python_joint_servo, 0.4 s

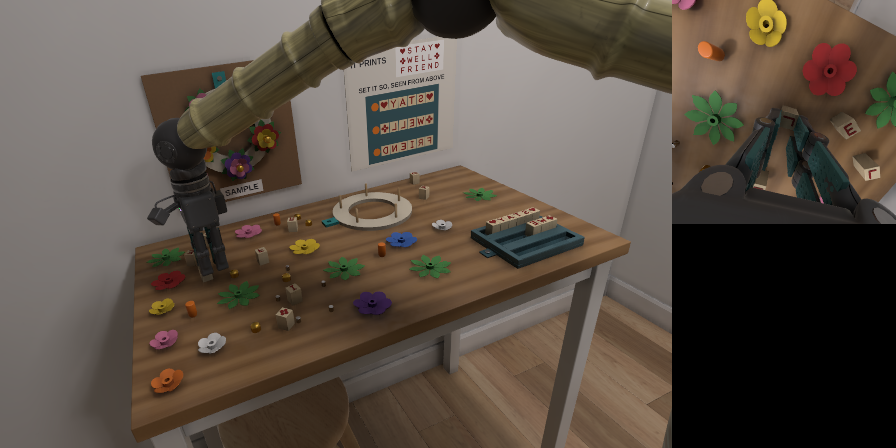R joints 113 -18 35 55 -29 -63 138, 855 259 817, 0 0 -100, 100 -6 0, 19. Torso joints 529. Base. Camera 123 391 1235, 77 -44 -46, -53 -84 -9
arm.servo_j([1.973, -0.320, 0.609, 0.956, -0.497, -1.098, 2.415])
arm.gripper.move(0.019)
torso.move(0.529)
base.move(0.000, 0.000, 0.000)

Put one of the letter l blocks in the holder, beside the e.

arm.servo_j([2.043, -0.279, 0.641, 1.026, -0.502, -1.110, 2.371])
arm.gripper.move(0.011)
